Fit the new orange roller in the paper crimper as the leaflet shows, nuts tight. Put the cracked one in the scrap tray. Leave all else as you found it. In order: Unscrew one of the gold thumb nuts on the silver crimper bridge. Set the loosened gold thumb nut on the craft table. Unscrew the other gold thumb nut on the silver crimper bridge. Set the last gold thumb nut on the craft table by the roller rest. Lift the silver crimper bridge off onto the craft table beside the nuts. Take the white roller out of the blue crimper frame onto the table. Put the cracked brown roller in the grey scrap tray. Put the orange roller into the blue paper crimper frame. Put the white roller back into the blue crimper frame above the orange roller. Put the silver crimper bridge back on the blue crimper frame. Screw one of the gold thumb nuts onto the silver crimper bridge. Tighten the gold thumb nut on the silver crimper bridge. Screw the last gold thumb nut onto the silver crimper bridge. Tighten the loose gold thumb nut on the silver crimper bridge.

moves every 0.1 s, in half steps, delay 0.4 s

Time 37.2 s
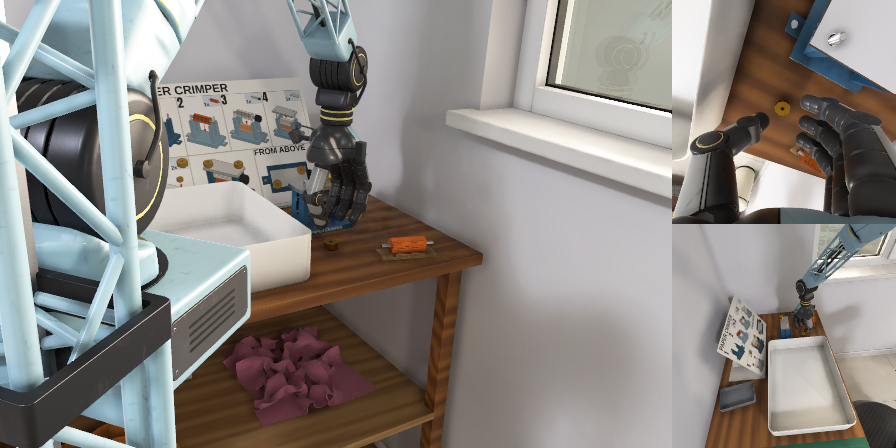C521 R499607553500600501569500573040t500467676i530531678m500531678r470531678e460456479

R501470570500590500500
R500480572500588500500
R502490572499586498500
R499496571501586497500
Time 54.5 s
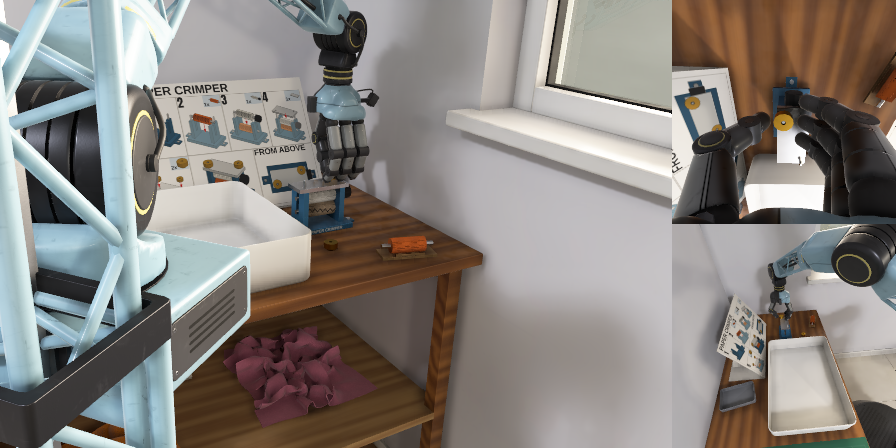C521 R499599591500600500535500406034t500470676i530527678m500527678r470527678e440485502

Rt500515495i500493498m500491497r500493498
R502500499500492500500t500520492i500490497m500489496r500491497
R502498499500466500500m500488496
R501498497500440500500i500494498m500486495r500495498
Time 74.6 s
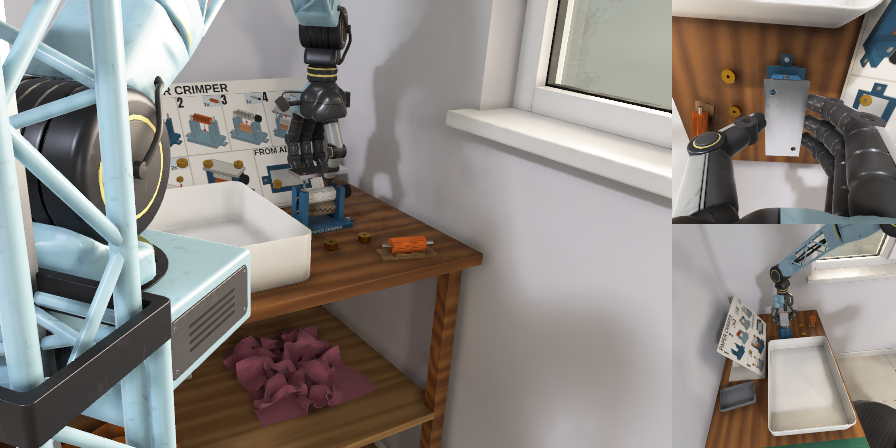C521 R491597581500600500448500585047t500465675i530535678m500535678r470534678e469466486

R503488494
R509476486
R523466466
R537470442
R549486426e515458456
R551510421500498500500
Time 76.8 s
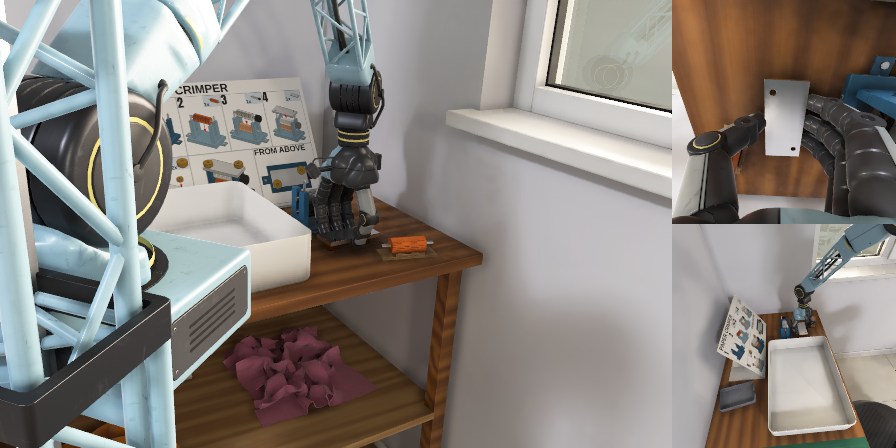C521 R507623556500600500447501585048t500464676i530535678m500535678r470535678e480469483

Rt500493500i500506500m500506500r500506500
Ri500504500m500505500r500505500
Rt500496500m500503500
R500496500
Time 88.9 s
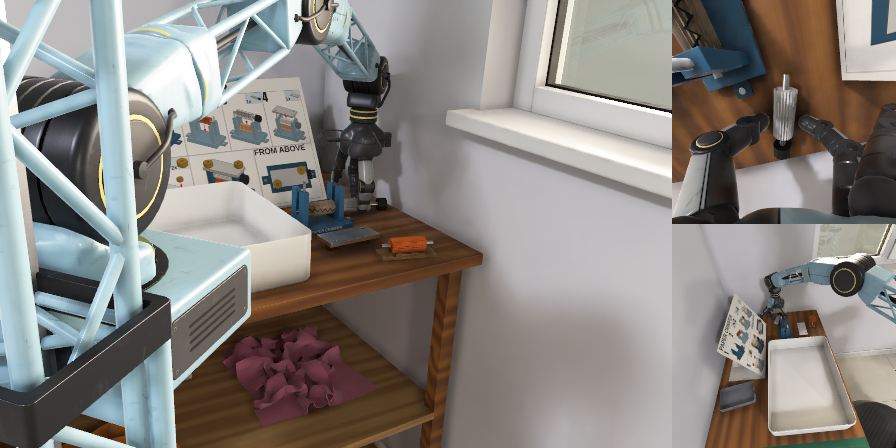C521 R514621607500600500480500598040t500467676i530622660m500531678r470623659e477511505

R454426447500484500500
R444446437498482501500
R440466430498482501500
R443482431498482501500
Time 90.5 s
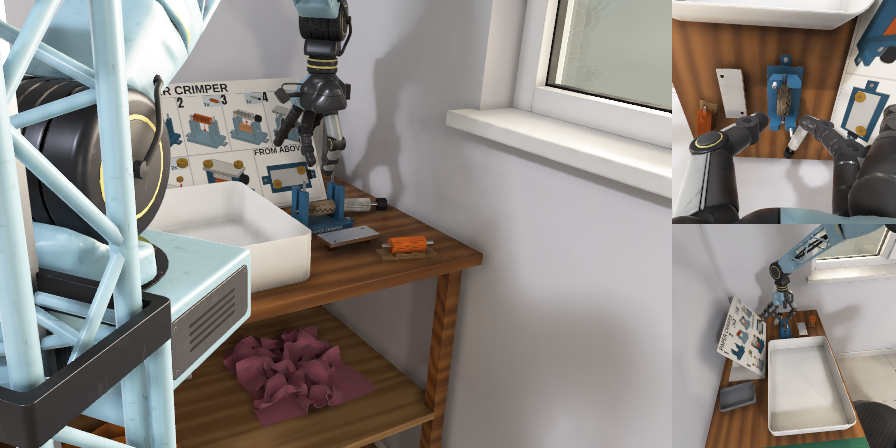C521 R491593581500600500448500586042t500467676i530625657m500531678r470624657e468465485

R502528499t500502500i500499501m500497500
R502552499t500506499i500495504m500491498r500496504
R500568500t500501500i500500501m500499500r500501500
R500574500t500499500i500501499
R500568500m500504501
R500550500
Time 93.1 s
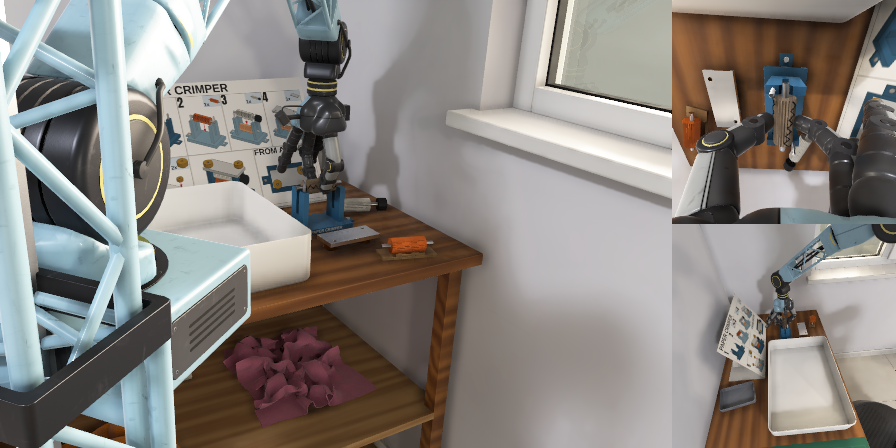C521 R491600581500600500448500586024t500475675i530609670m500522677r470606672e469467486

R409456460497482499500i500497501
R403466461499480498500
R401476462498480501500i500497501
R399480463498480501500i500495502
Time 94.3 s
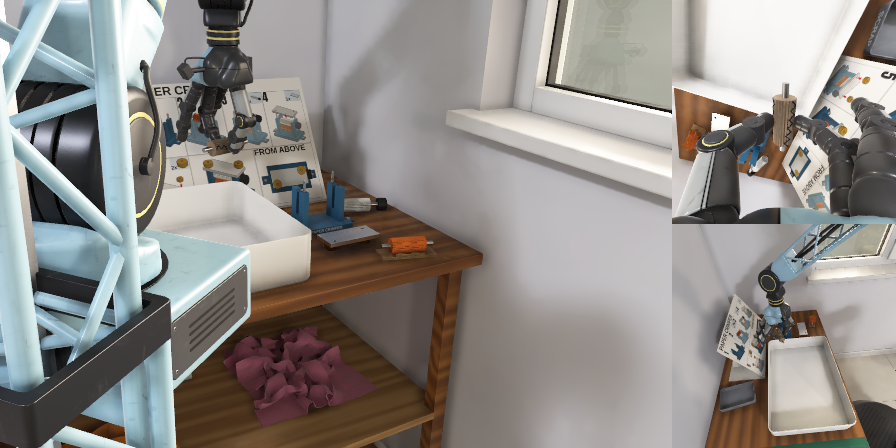C521 R440581563500600500423500564024t500475675i530595676m500522677r470608671e446444469

R394524501501480502500
R397530507500480500500
R399536515500480500500
R402540525501480502500
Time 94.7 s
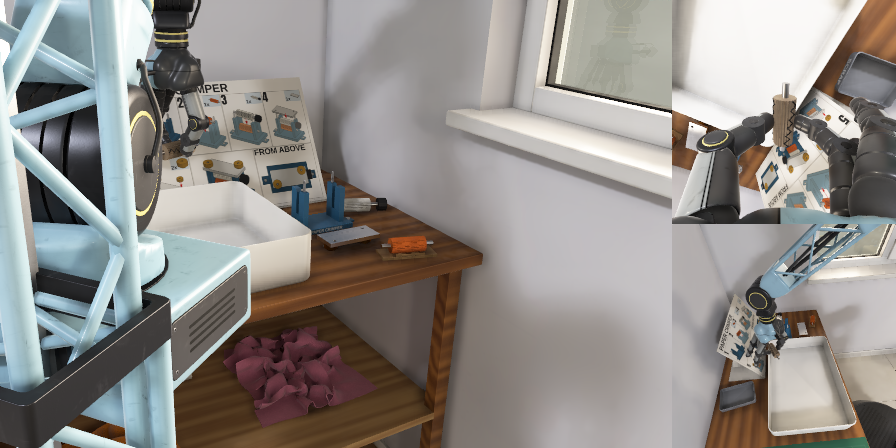C521 R418583560500600500415500553024t500475675i530595676m500522677r470608671e437445470

R412546535501480502500
R420552545501480502500
R429554553501480502500
R440552559501480502500
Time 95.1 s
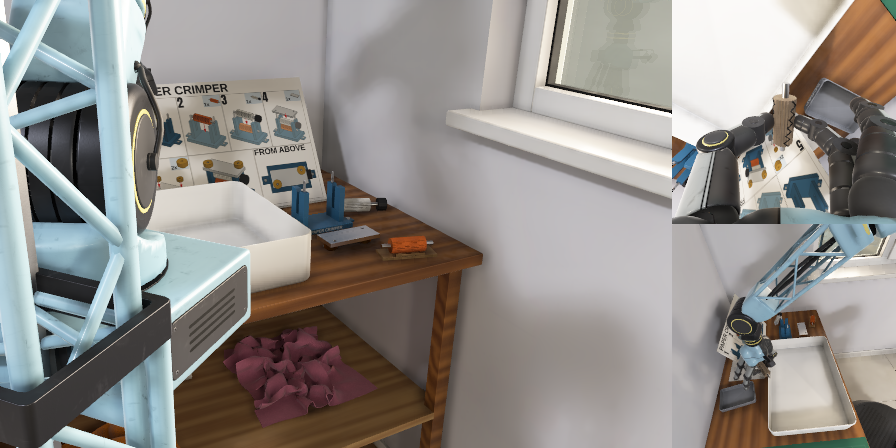C521 R396590563500600500408500540024t500475675i530595676m500522677r470608671e428452478

R459546555501480502500
R473538548503480501500
R486526533503482501500
R492516523503484501500
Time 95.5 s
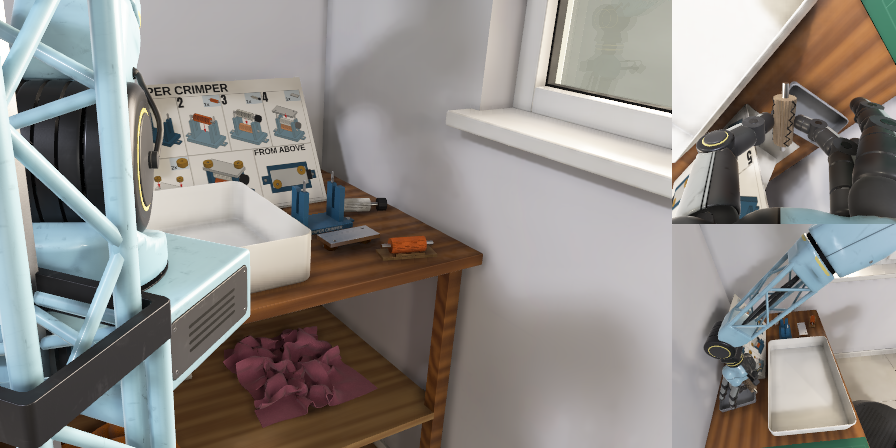C521 R380601573500600499403500526024t500475675i530595676m500522677r470608671e421467489

R496512518503488501500
R497508515502492499500
R497506508500496500500
hold
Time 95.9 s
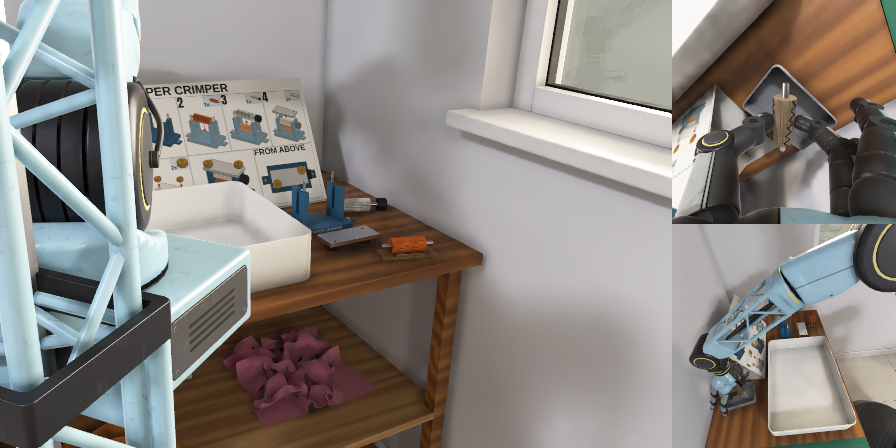C521 R374608581500600499401500512024t500475675i530595676m500522677r470608671e419477496

hold
R500498500
hold
hold
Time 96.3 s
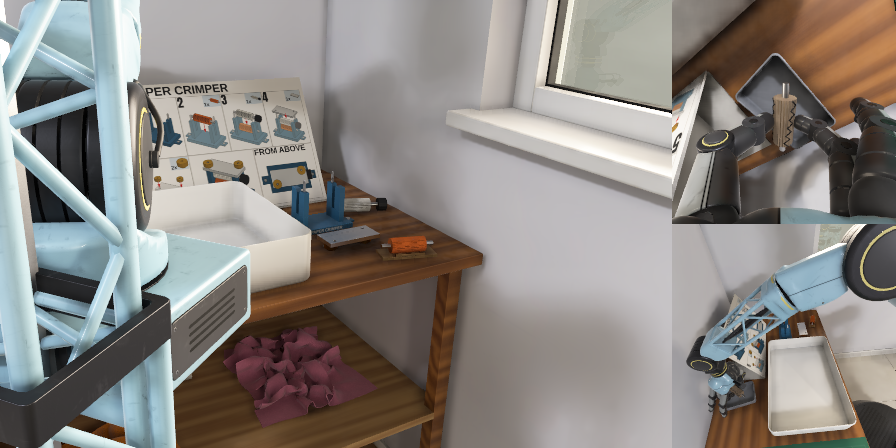C521 R373610584500600499400500507024t500475675i530595676m500522677r470608671e418479497

hold
R499508498502498499500
R496520497500496500500
R495534496
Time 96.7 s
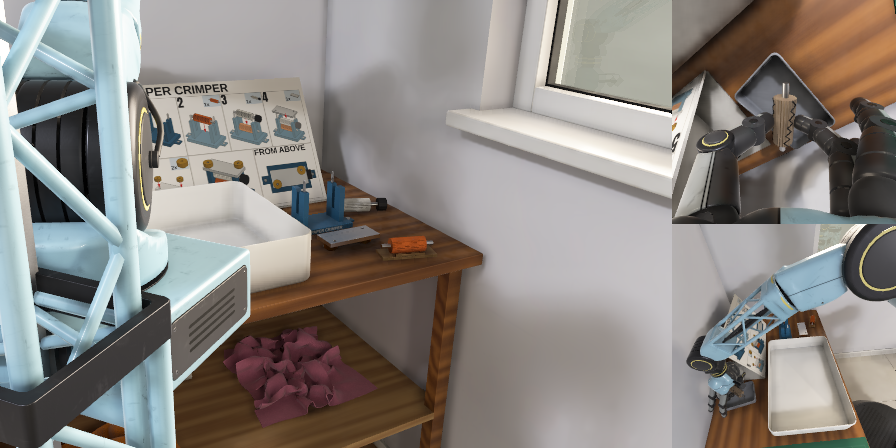C521 R373610584500600500400500507024t500475675i530595676m500522677r470608671e418479497

R497542499500498500500
R499540498
R500530500
R502518499
R500512500t500510497m500485495
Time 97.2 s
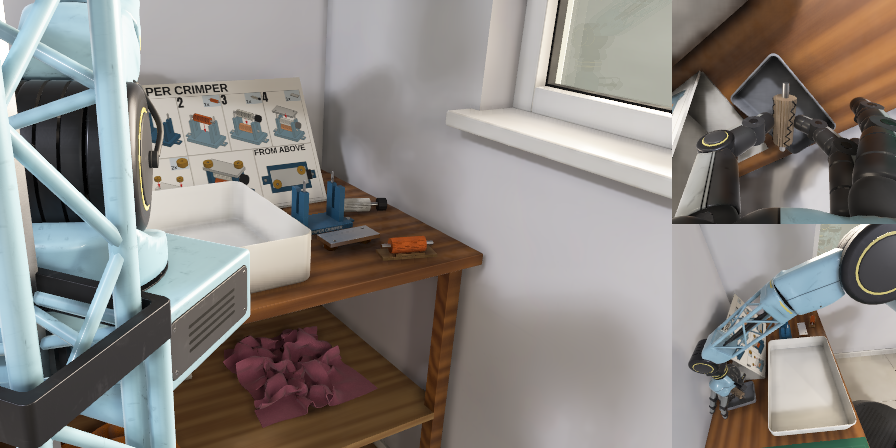C521 R372615584500600499400500505024t500475675i530595676m500522677r470608671e417483499

R499508498t500503499m500495498
R500504500t500499500m500501500
hold
Rt500499500
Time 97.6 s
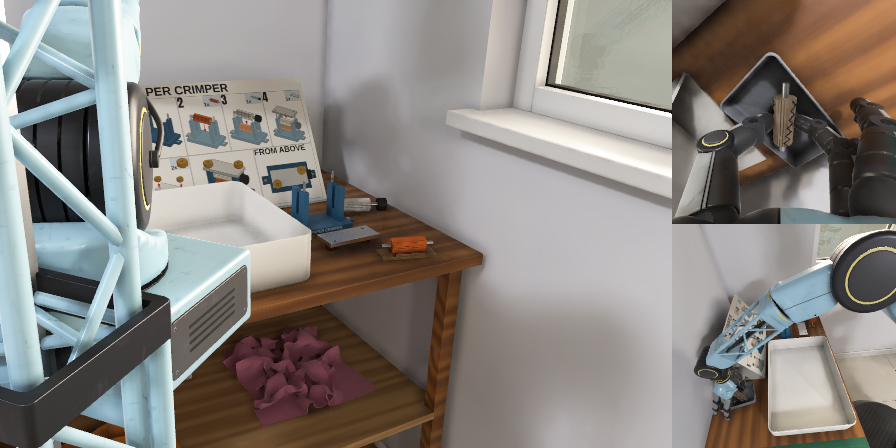C521 R373621584500600500400500505024t500475675i530595676m500522677r470608671e417485500

Rt500499500m500500499
Rt500497500m500502500
Rt500497500m500503500
Rm500502500
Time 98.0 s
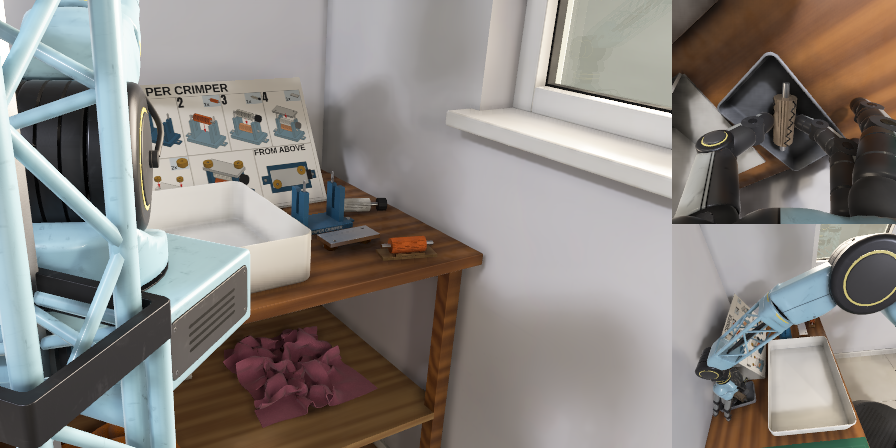C521 R372622584500600500400500505027t500474675i530595676m500524678r470608671e417486500

Ri500512494m500502500r500507495
R499492498t500499500i500517491r500512491
R499478498i500517490r500512491
R500458500i500516489
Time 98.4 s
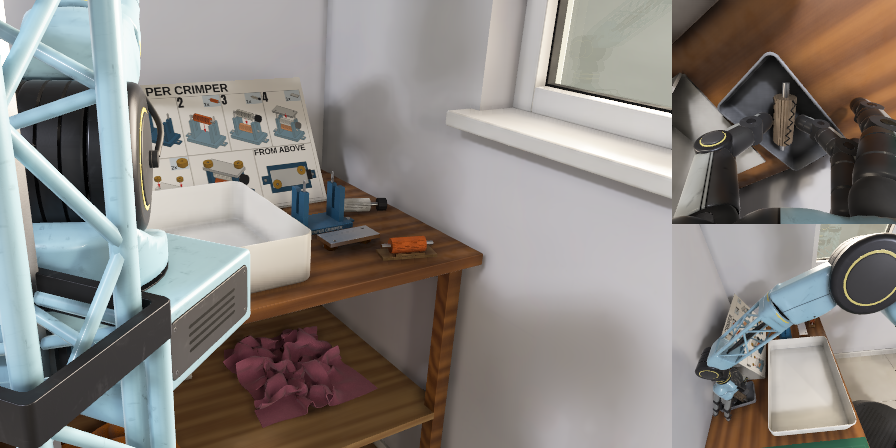C521 R372622584500600500400500505033t500471675i530595676m500527678r470608671e417486500

R502442499t500499500i500513490r500506495
R505436493t500496500i500510492m500504500r500505496
R512440480500502500500i500506495r500504496
R525444462500506500500
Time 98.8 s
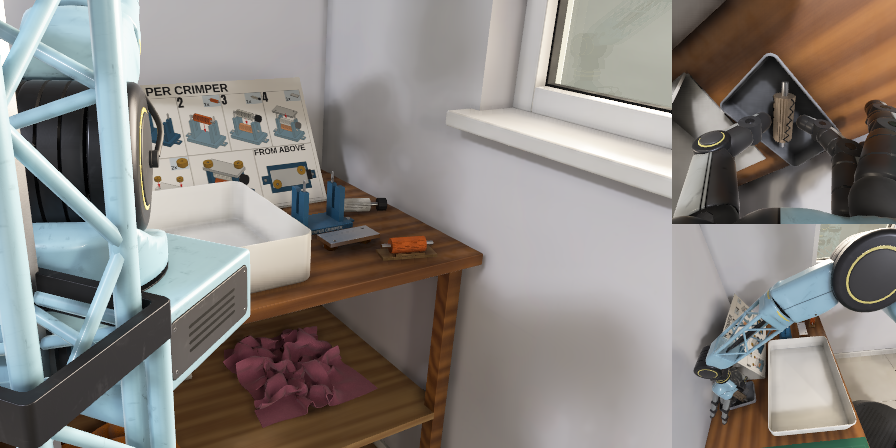C521 R372617583500600500400500505034t500470675i530614665m500528678r470619662e417483499

R543444444500512500500
R559442432500516500500
R573446432498520501500
R583456438497522499500
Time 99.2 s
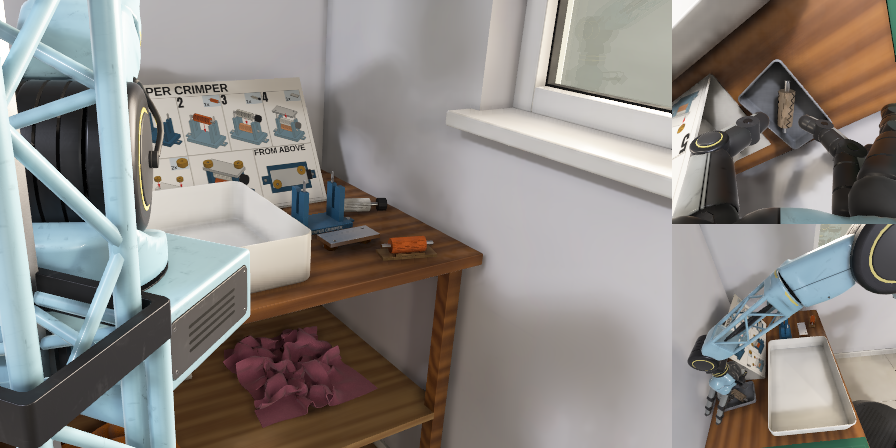C521 R375605579500600500400500507041t500467676i530624657m500531678r470624658e420473493

R589462446497524499500
R594468451497524499500
R599472457497524499500
R604478461497524499500
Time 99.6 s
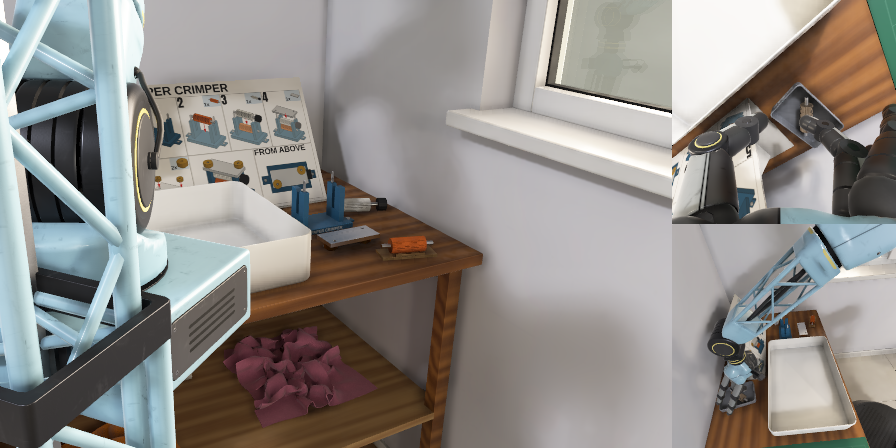C521 R389594566500600501402499520042t500466676i530624657m500532678r470624657e428456481

R605484467498522501500
R607488471498522501500
R608492473499524498500
R608494477499524498500
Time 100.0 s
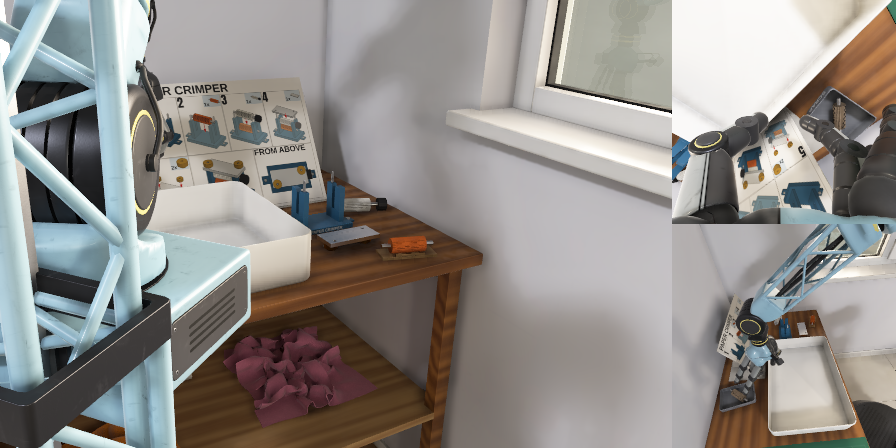C521 R409588556500600500407500537042t500466676i530624657m500532678r470624657e437445471

R610498481499522498500
R611500484498522501500
R609504483498524501500
R611504487499524498500e529498491
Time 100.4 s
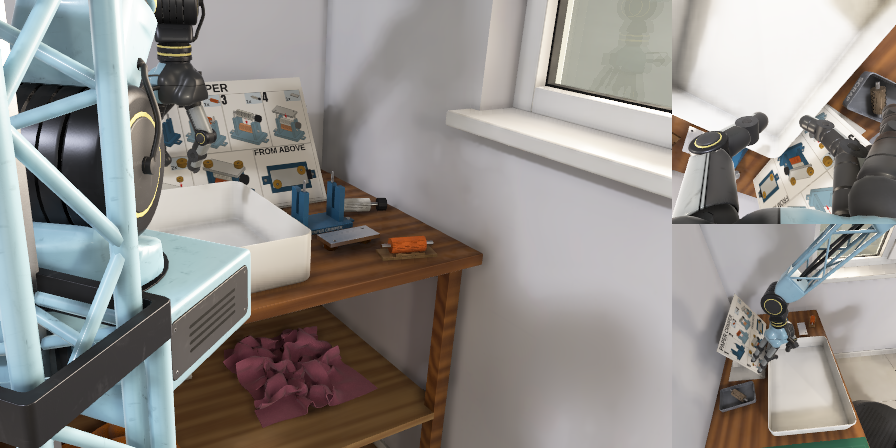C521 R432586550500600501415500552042t500466676i530624657m500532678r470624657e446440464

R612506489499522498500e529502496
R609508492500522500500
R612512493500524500500
R611514496499524498500
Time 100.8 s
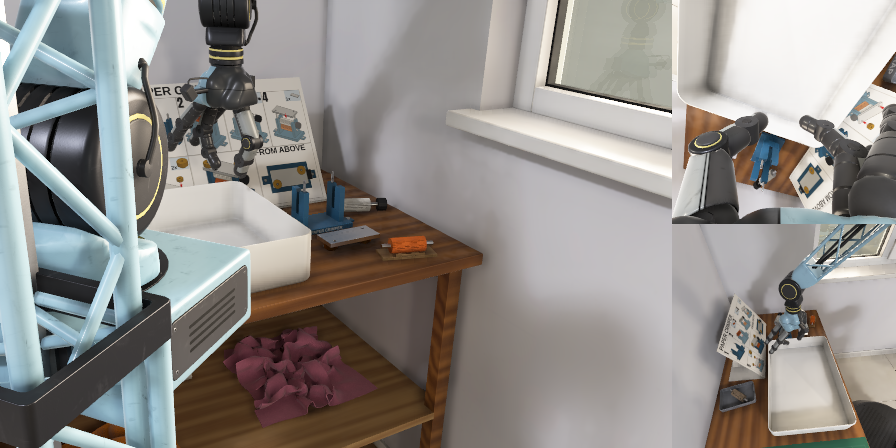C521 R455587547500600500425500566042t500466676i530624657m500532678r470624657e454439461

R609516497499522498500
R610518498500522500500
R611520500502524499500
R608522504502524499500
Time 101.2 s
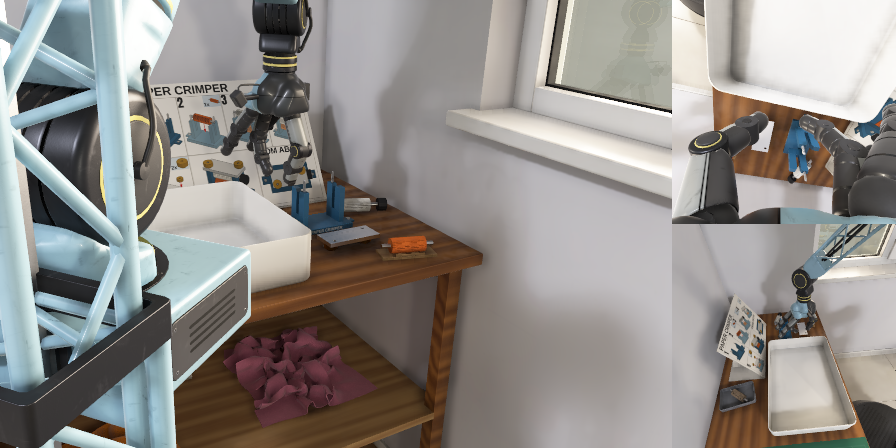C521 R478589545500600500437500578042t500466676i530624657m500532678r470624657e462441462

R607524505500522500500
R607526505500522500500
R608530508501522497500
R600532510501522497500
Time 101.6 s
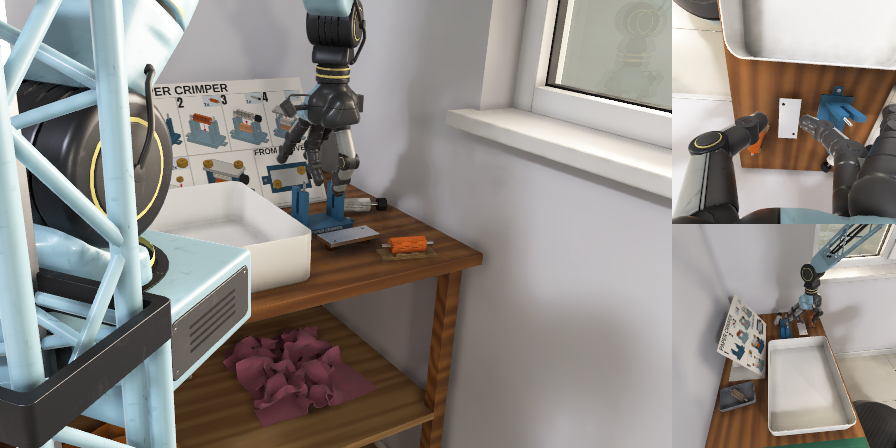C521 R501593545499600500451500587042t500466676i530624657m500532678r470624657e472446464

R591536513502520499500
R575536513502516499500
R554536512502510499500
R530532509
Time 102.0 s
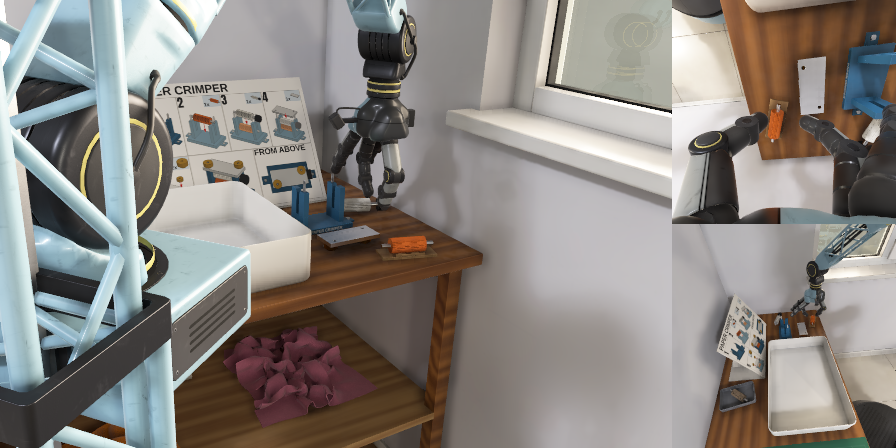C521 R524599547500600500466500594042t500466676i530624657m500532678r470624657e482455469

R512524505501502497500
R501514502
R498506501
hold
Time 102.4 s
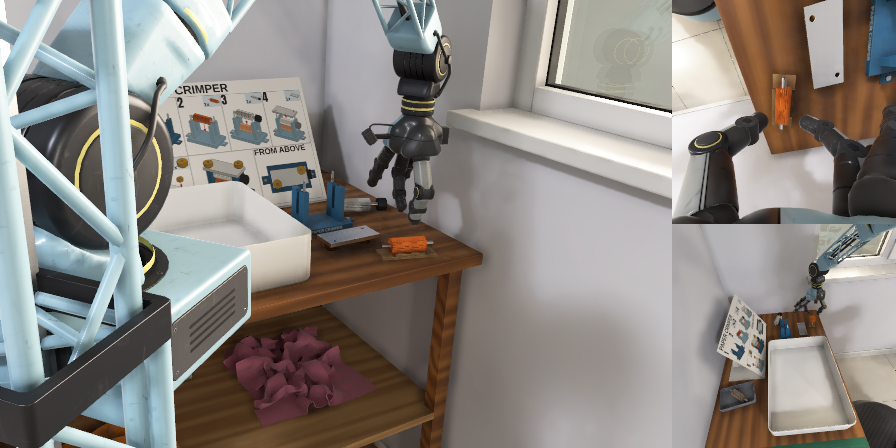C521 R536607549499600500474500596042t500466676i530624657m500532678r470624657e490463473

hold
hold
hold
R496510497
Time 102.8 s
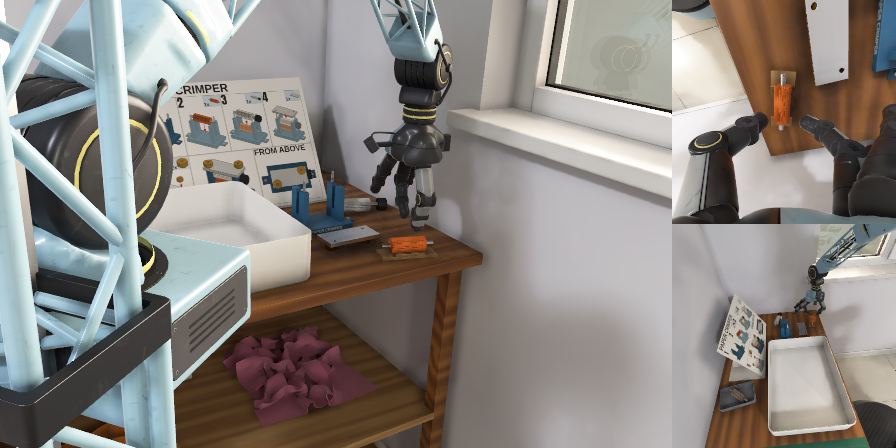C521 R536609549500600500474500597042t500466676i530624657m500532678r470624657e490464474

R495520496t500504499i500499501m500494499r500498502
R497536495t500501500i500501500m500500501r500501500
R497544495t500502500i500500501m500497500r500500501
R498544496t500507498i500495504m500489497r500496504
R500532500t500500501i500500499m500499500r500500499
R500522500t500502501i500502498m500499501r500502498
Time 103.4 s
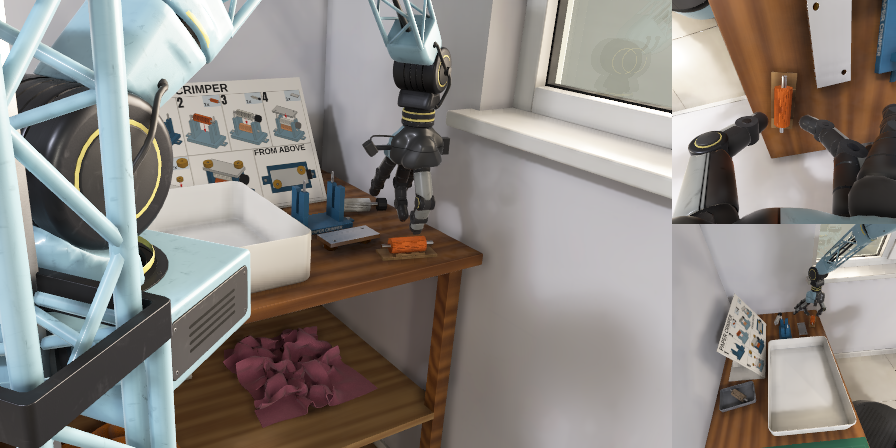C521 R536612549500600500474500597038t500468675i530624657m500529677r470624658e490466475

R500514500t500502501m500499502
R500506500t500504501
Rt500505500m500495500
Rt500505500
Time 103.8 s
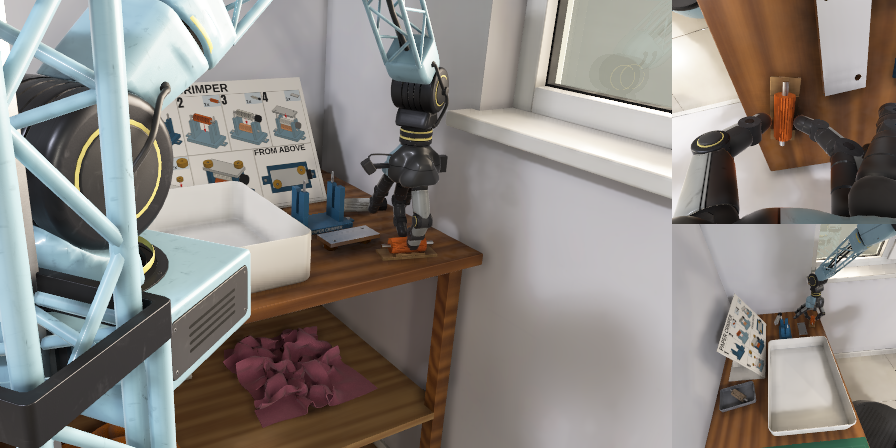C521 R535620548500600500474500597031t500470675i530622659m500525677r470622659e492470478

Rt500503499i500499501m500495498r500499501
Rt500507497i500494505m500487495r500494505
Rt500512495i500493506m500479491r500493506
R500498500t500514495i500492506m500478492r500493506
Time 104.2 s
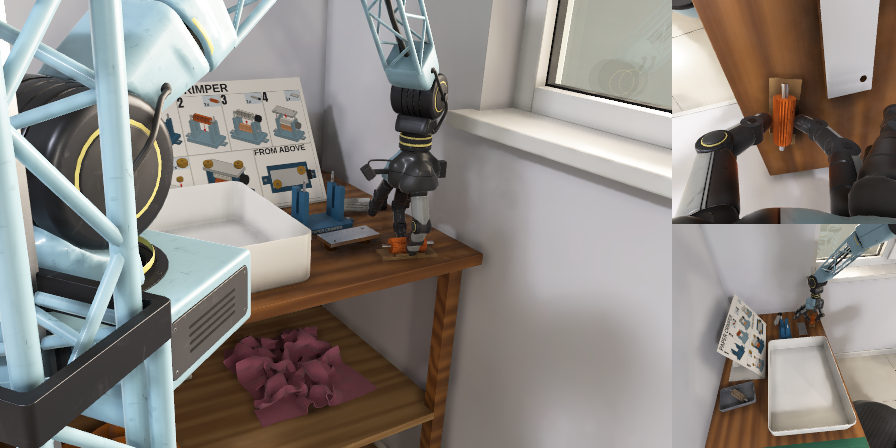C521 R535621548500600500474500597027t500473676i530625657m500523678r470625656e492470478

R500484500i500492506r500492506
R496464502i500492506r500492506
R485436510500498500500i500492505r500492506
R468418521498496501500i500492505r500492505
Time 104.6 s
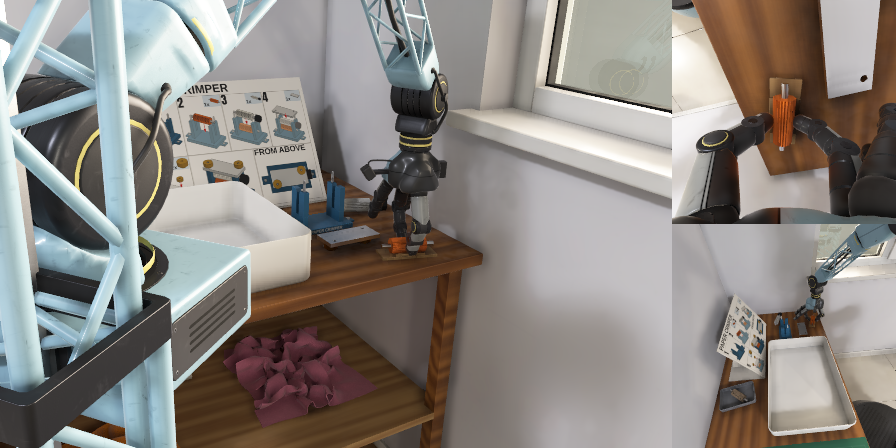C521 R535621548500600500474500597024t500474675i530619661m500522677r470620661e492470478

R448418539498492501500i500492505r500492505
R433430549500490500500i500492505r500492505
R421444560500488500500i500492504r500492504
R415454563498488501500i500493504
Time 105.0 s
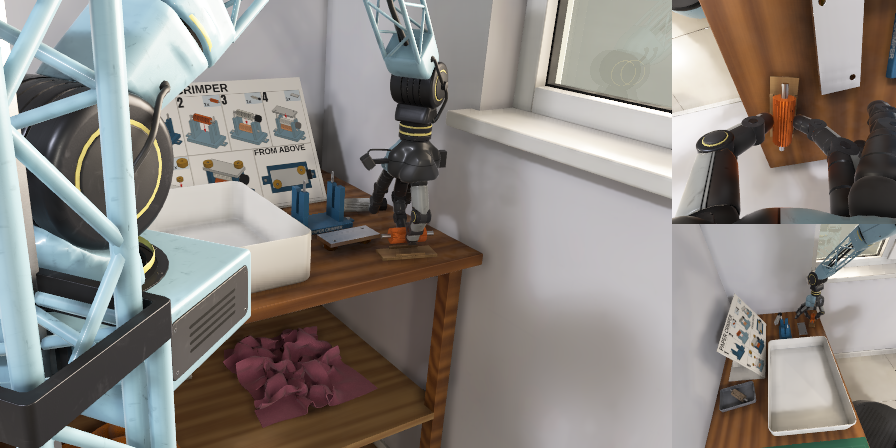C521 R533612550500600500473500596024t500475675i530609669m500521678r470611668e488464475

R413464566500488500500i500494503e451500523
R414474564500488500500r500496502e452504525
R418480559500488500500
R429486553500488500500
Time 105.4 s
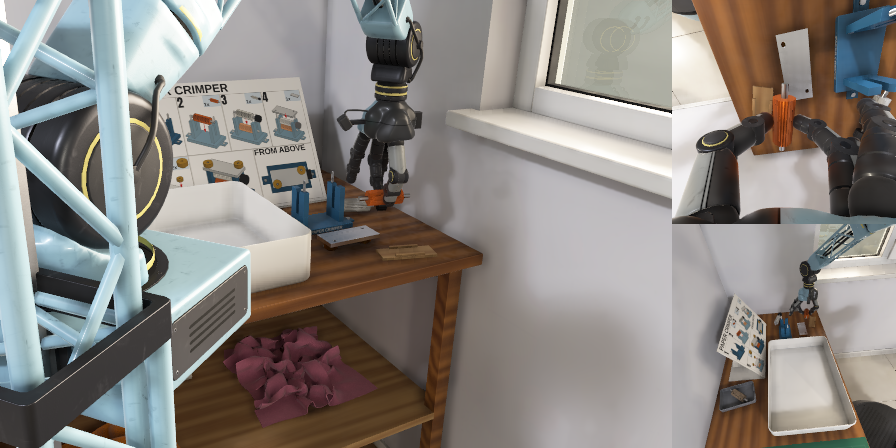C521 R519598561500600500466500594024t500475675i530599674m500521678r470600674e479460476

R441492542500488500500
R454496533501488502500
R467502524501488502500
R479502516500490500500
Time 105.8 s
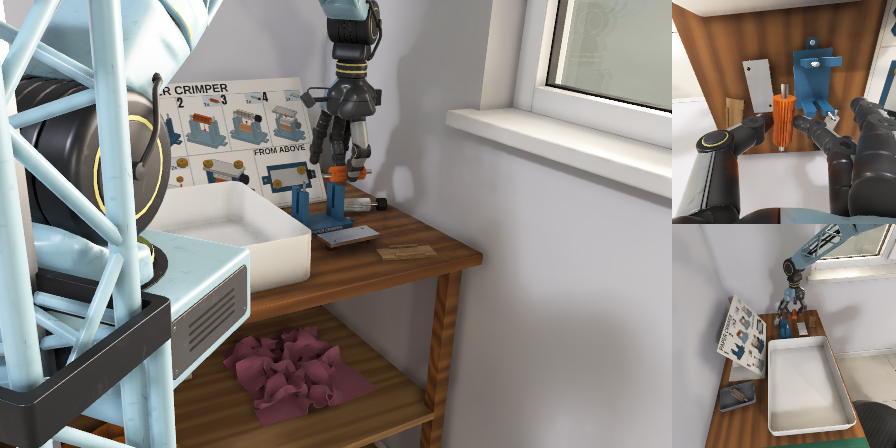C521 R501593574500600500458500591024t500475675i530595676m500521678r470596676e470462481

R487504509500492500500
R492504506
hold
hold
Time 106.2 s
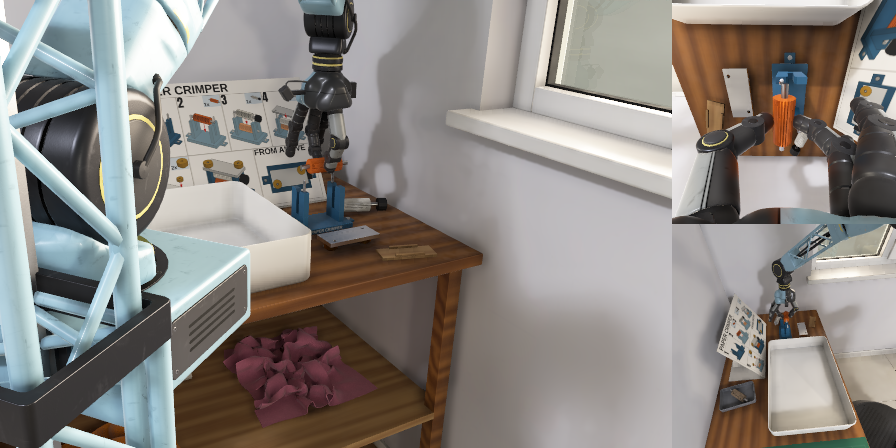C521 R493592580500600500450500587024t500475675i530595676m500521678r470595676e467464484

hold
hold
hold
R498514501
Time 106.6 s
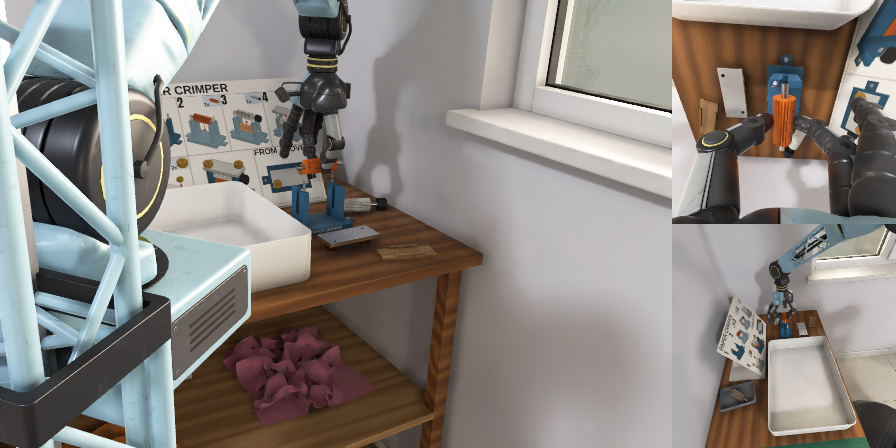C521 R491593581500600500448500585024t500475675i530595676m500521678r470595676e467465485

R497530499
R497548499
R500556500
R500560500
R500560500
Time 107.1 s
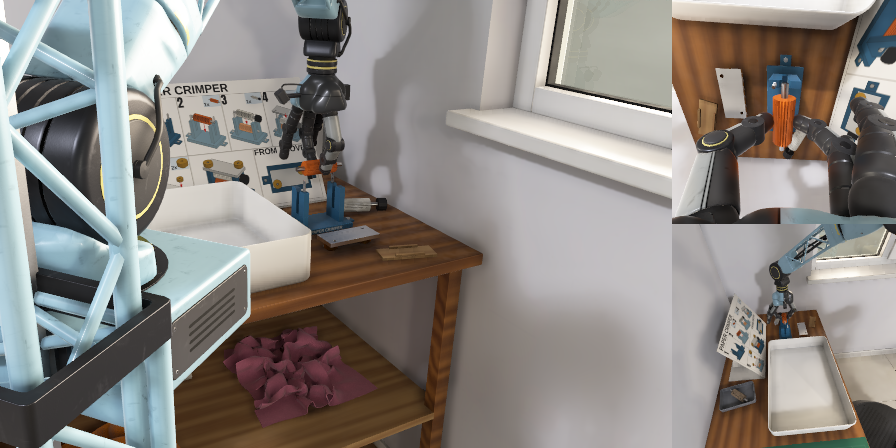C521 R491596581500600500448500585024t500475675i530595676m500521678r470595676e468466486

R500552500
R500544500
R500530500
R499516498
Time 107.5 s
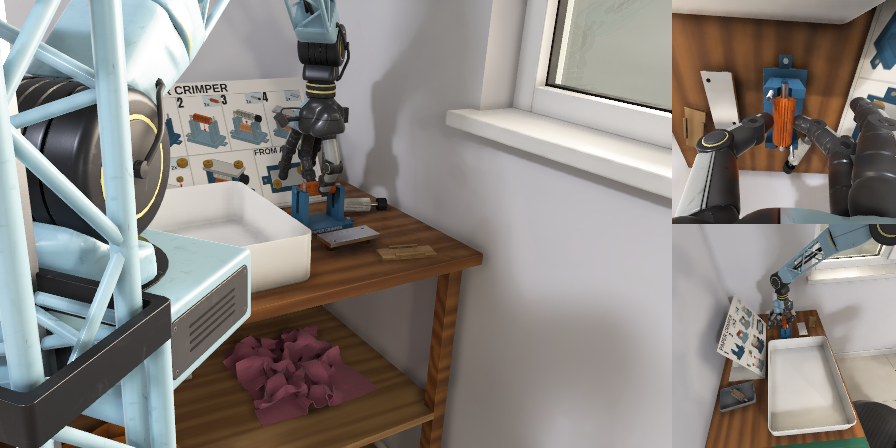C521 R491608581500600499448500585023t500474675i530595676m500521678r470595676e469472490

R499506498
hold
hold
hold
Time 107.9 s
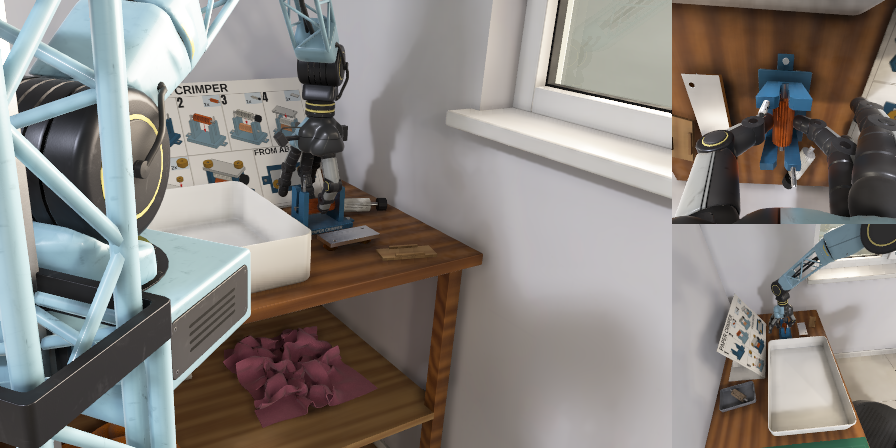C521 R491615581500600500448500585023t500474675i530595676m500521678r470595676e469476492

R500498500t500507498m500489497
Rt500500501m500499500
R500498500t500499500m500501500
hold
R500498500t500499499m500500499
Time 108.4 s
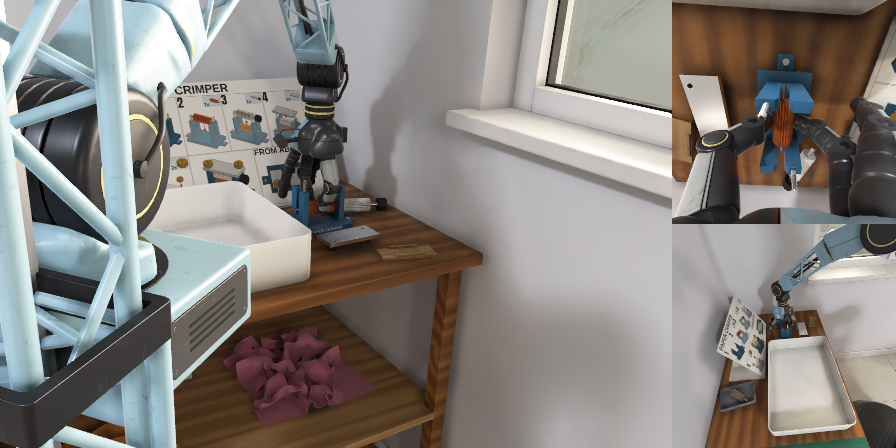C521 R491616581500600500448500585024t500474675i530595676m500522678r470595676e469476492

Rm500500499
Rt500495500i500504498m500505500r500504498
Rt500495500i500516491m500507500r500516491
Ri500522487r500519489
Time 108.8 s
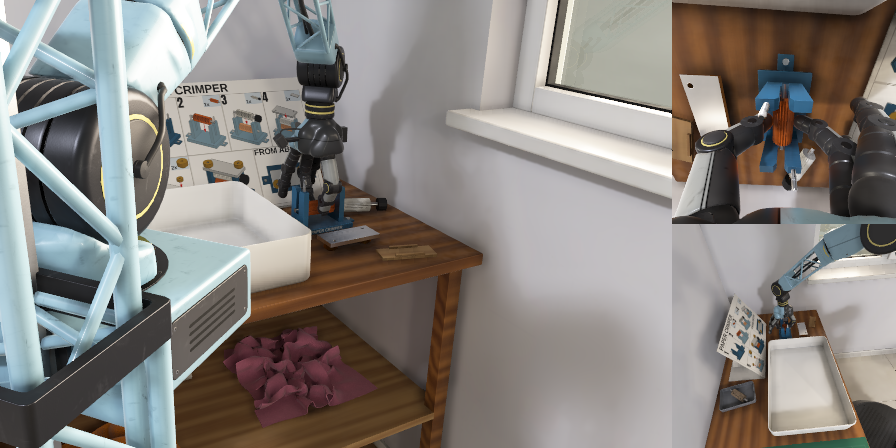C521 R491615581500600500448500585027t500473676i530595676m500523678r470595676e469476492

Ri500518488m500504500r500518488
Ri500514490r500515489
Ri500509493r500510492
R500490500i500506495r500506495
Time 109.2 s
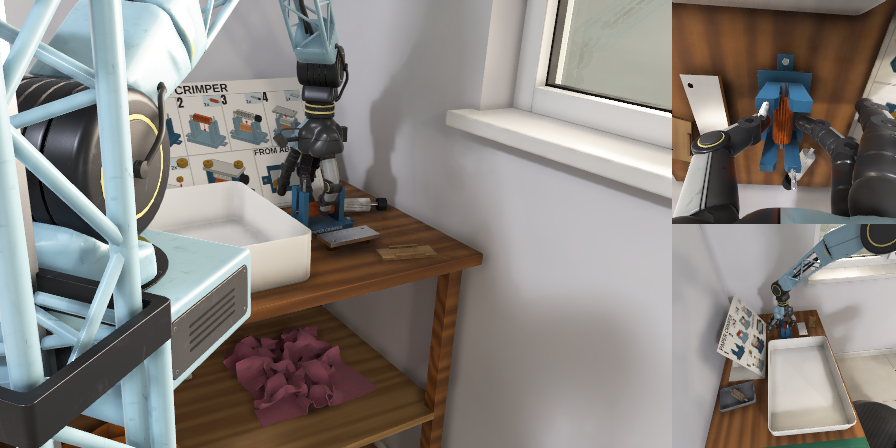C521 R491615581500600500448500585037t500468676i530609669m500529678r470608669e469476492

R500476500r500503497
R500456500
R499444498i500502498
R500436500
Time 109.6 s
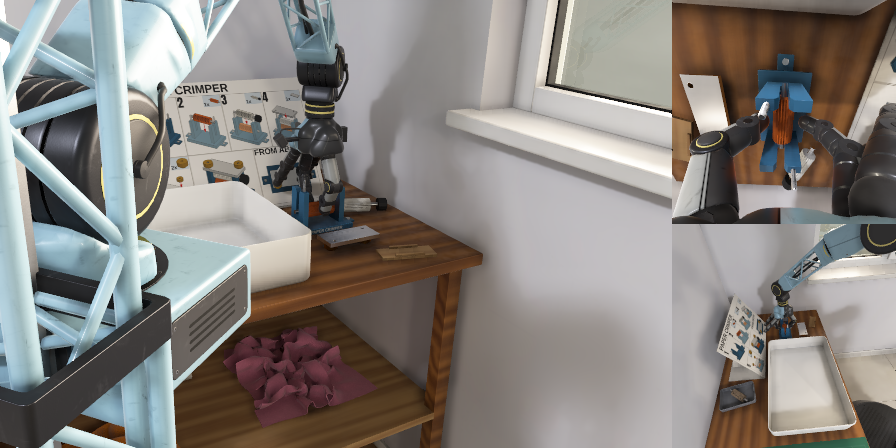C521 R491615581500600500448500585039t500468676i530624658m500530678r470623659e469475492

R502434499t500499500m500501500
R503440501
R504446503
R517462520500506500500
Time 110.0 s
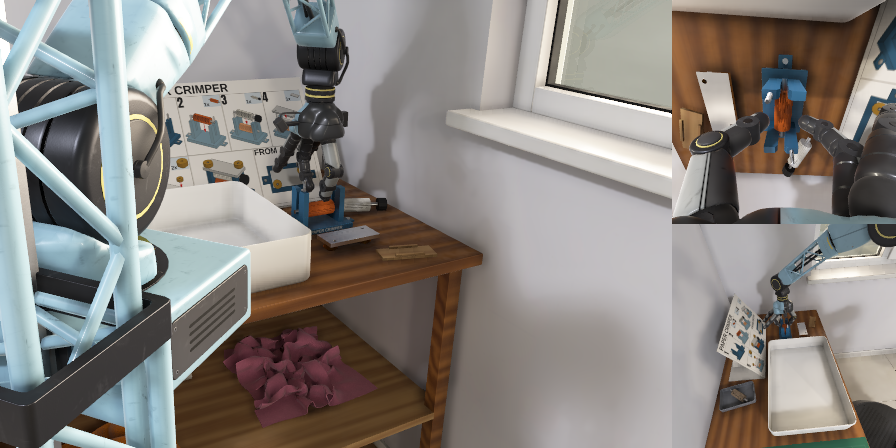C521 R491604581500600500448500585040t500468676i530623659m500530678r470624657e468470488

R536480538500512500500
R553504558498518501500
R561516569500524500500
R565530572500528500500
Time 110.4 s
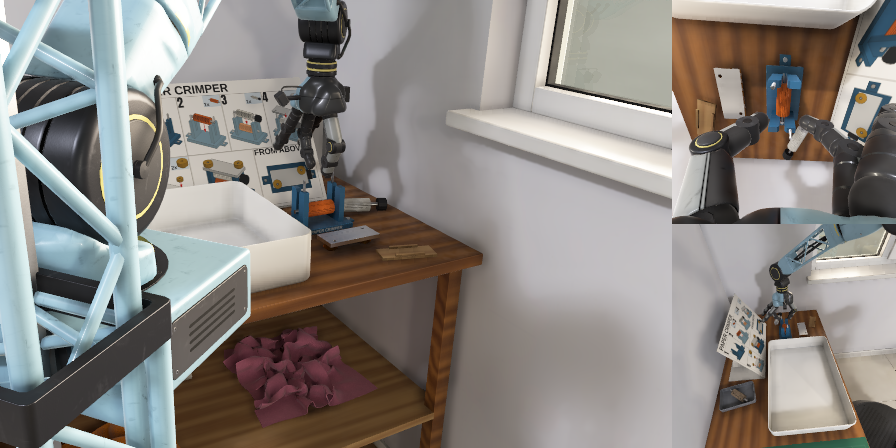C521 R492593583500600500449500586041t500467676i530623659m500531678r470624657e468466485

R564542570502528499500
R555552561502526499500
R544558549502522499500
R528556531502516499500
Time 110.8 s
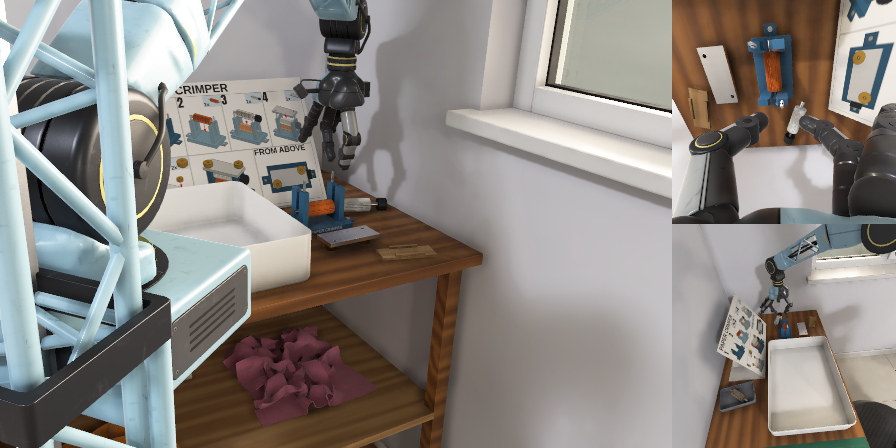C521 R504595596500600499464501593041t500467676i530623659m500531678r470624657e473481494

R516552517502510499500
R504538507
R501524502
R499512498
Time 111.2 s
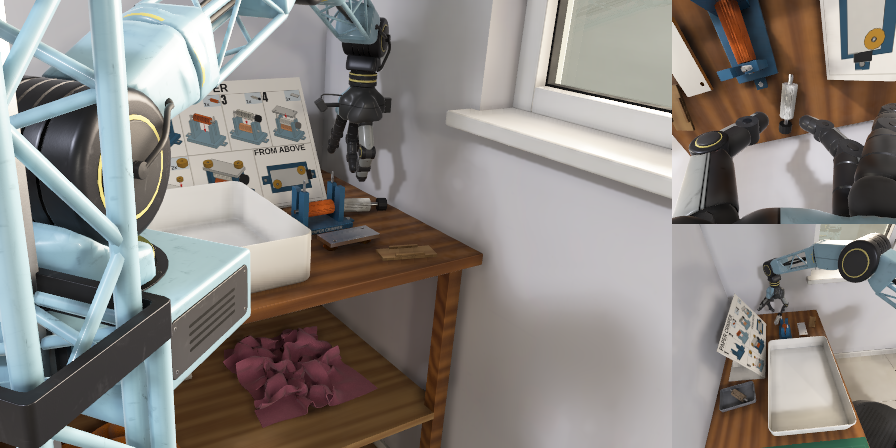C521 R514606606499600499479501598041t500467676i530623659m500531678r470624657e477503503

hold
hold
hold
hold
